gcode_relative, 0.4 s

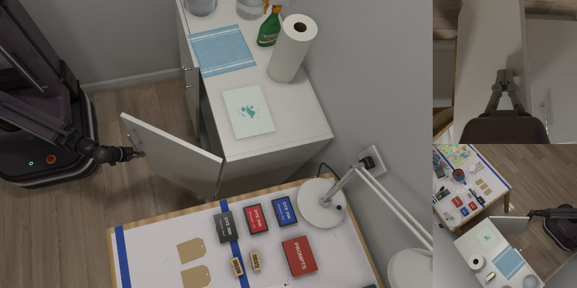R 362 531 462, -9 70 -71, -99 -13 0, 0. Camera 851 691 1696, -35 14 -93, 25 97 5

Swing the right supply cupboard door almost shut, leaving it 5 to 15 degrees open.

G91 G1 X-60.1 Y60.5 Z0.2 A0.0 B0.3 C-7.3 S0.0
